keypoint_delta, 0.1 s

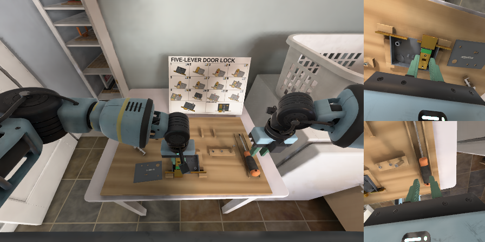R 276 426 229, 0 100 0, 100 0 1, 26. L -13 490 226, 0 100 1, -100 0 0, 25. Base. Head 0 48. Camera 1276, 0 74 67, 100 0 0

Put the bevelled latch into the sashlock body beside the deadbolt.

R500500500 L500492500496500500505500500 B500500500 E500500
